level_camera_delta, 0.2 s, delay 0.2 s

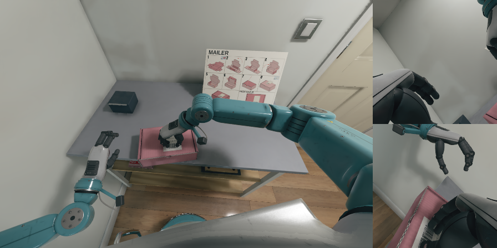R -57 482 278, 0 100 0, -100 0 3, 24, tips 16 27 124, 21 66 125, 4 66 125. L -255 425 246, 0 54 84, -3 84 -54, 50, tips 15 -15 124, 21 -79 125, 4 -79 125. Base. Camera 579, 0 78 62, 100 0 0

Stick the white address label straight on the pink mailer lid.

R501512499500500500499t499500500i500500500m500500500 L480498499497507498501t500501500i500500500m500500500
